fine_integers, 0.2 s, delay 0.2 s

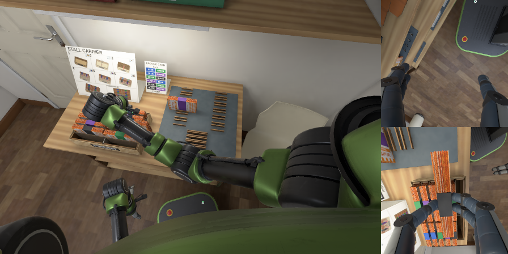R 536 156 242, 4 0 -100, -91 42 -3, 20, tips 0 -18 145, 12 19 146, -12 19 146. L 224 237 -14, 17 2 -99, -98 -10 -17, 126, tips 0 75 145, 12 -74 147, -12 -74 147. Base. Head -15 62. Camera 94 -15 904, 45 -12 -88, -26 -97 0
53618,15616,24209,-16706,26223,-324,2002,0,-1788,14461,1151,1917,14616,-1151,1931,14630,22366,23680,-1408,-22305,20168,-1736,12610,0,7518,14543,1151,-7407,14654,-1152,-7408,14654,0,0,0,-2631,10852

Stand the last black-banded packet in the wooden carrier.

51581,24197,24321,-16904,26234,244,535,0,-888,14261,1151,1054,14351,-1152,1031,14330,22357,23702,-1413,-22299,20164,-1743,12610,0,7519,14542,1152,-7410,14652,-1151,-7410,14652,-6,-10,-1,-2629,10851
